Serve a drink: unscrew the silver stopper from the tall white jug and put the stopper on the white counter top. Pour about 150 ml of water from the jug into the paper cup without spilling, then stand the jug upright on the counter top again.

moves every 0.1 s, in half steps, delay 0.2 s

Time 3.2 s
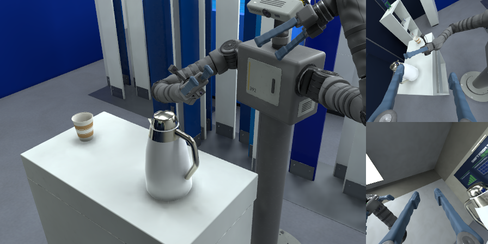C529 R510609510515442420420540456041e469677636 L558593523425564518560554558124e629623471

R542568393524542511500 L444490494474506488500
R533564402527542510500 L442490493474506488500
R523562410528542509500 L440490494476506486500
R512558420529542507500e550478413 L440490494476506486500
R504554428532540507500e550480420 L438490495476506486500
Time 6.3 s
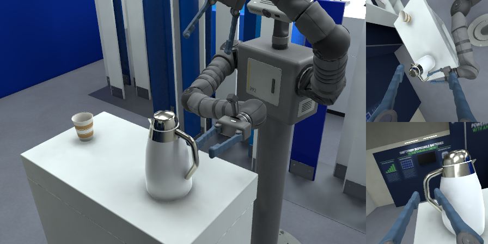C529 R506644466433500425426506566041e503662581 L513586519458589482589544514124e597581499

R477500473
R487500484
hold
hold
R500500500500500500460
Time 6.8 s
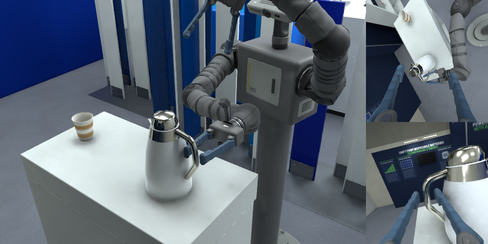C529 R500644459433500425425506566041e504658580 L513586519458589482589544514124e597581499

R500500500500500500460
R500500500500500500460
hold
hold
R500500500500500500467
hold
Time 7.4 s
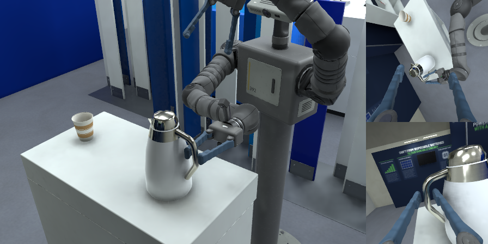C529 R500644459434500425425506566021e504658580 L513586519458589482589544514124e597581499

hold
hold
hold
hold
hold
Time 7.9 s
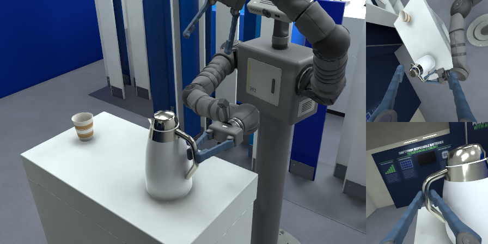C529 R500644459433500425426507566014e504658580 L513586519458589482589544514124e597581499

R500494500 L497502498500500500481
R502486501 L493506496
R504474505503498502500 L488514490499500497500
R508462513502496504500 L481520485501500496500
R518458534503490507500 L475526479502500494500
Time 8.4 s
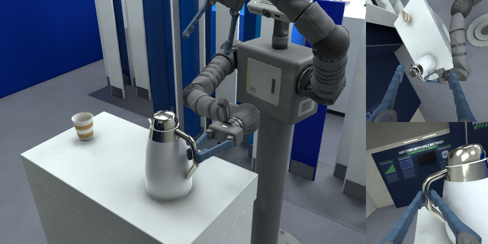C529 R500644459434501425426508566014e504658580 L512587518458589482589544514124e597581499

R529458555505484511500e445494536 L469532475504500493500e471520493
R541470580505476511500e429506554 L463540469504500491500
R550480595505472511500e421514565 L462544467504502491500
R555490606504470508500e421520572 L462546467504500491500
R552494611503472507500e430522574 L462548467504500491500
